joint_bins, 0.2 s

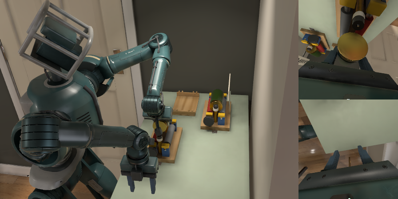R joints 143 37 -147 126 -63 56 147, 363 -201 140, 0 -1 -100, 100 3 0, 58. L joints 109 22 -113 118 100 -108 0, 349 181 141, 0 64 -77, -100 0 0, 59. Torso joints 383. Base. Camera 635 -919 957, -25 81 -53, 97 23 -9

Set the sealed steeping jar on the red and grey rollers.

128 128 128 128 128 128 128 135 129 125 123 128 129 131 130 113 128 128 128 128
